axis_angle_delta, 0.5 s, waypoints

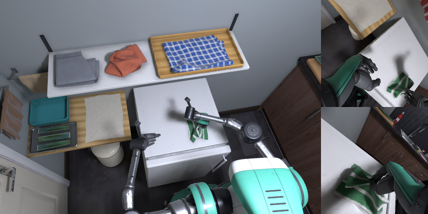R 529 23 76, 0 0 -100, 1 -100 0, 2, tips 15 34 125, 21 51 126, 4 51 126, -13 47 122, -28 49 109. L 455 324 176, 22 -84 -49, -36 -54 76, 24, tips 15 -27 124, 21 -66 125, 4 -66 125, -12 -67 121, -27 -69 109. Base. Camera 19 432 1360, 45 -13 -88, -19 -98 4

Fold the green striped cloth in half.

right position: 0.0 -0.1 2.0; rotation: -0.02 0.03 1.00 0.5; gripper: 0.0; thumb: 0.1 1.4 -0.4; index: -0.1 -0.7 -0.3; middle: 0.0 -0.3 -0.1; ring: 0.0 0.0 0.0; little: 0.0 0.0 0.0
left position: 0.0 0.0 0.0; index: 0.0 -0.1 0.1; middle: 0.0 0.0 0.0; ring: 0.0 0.0 0.0; little: 0.0 0.0 0.0
base: 0.0 0.0 0.0
